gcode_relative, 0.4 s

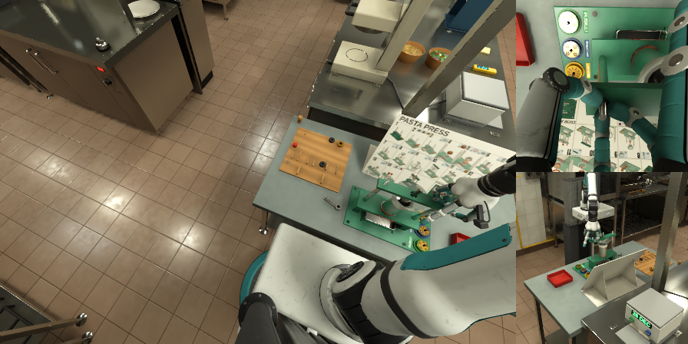R 455 -257 242, 0 0 -100, 80 61 0, 11, tips 0 -13 132, 102 -33 138, 8 11 132, -8 11 132, -98 -32 141. Base. Camera 1 212 890, 43 19 -88, 41 -91 0

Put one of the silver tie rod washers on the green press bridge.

G91 G1 X0.7 Y0.1 Z-0.3 A0.0 B0.0 C0.0 S29.4
M100 (thumb) 0.0 -9.3 0.4
M100 (index) 4.3 -1.7 -3.5
M100 (middle) 4.5 6.7 0.5
M100 (ring) -4.3 6.6 0.5
M100 (little) -6.8 -3.1 -5.1
